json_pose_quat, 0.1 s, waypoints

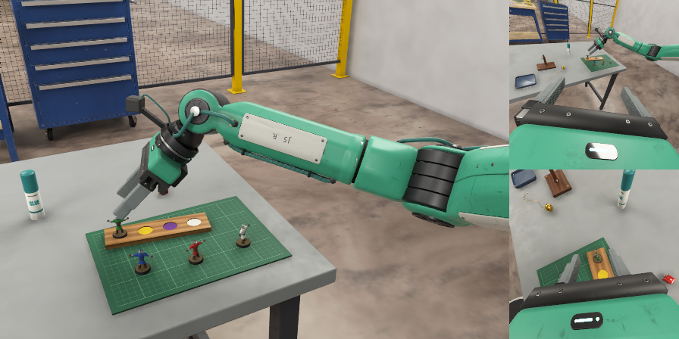R 716 -527 902, 61 32 -72, 45 -89 0, 56. L 552 67 1108, 20 -93 -29, -98 -21 -3, 110. Camera 309 46 1309, 26 -85 -46, -95 -30 1
{"right": {"position": [0.716, -0.527, 0.902], "rotation": [0.089, -0.903, -0.216, -0.362], "gripper": 0.056}, "left": {"position": [0.552, 0.067, 1.108], "rotation": [0.367, 0.619, -0.513, 0.469], "gripper": 0.110}}

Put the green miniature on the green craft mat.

{"right": {"position": [0.726, -0.524, 0.867], "rotation": [0.088, -0.902, -0.216, -0.362], "gripper": 0.042}, "left": {"rotation": [0.367, 0.618, -0.512, 0.469]}}
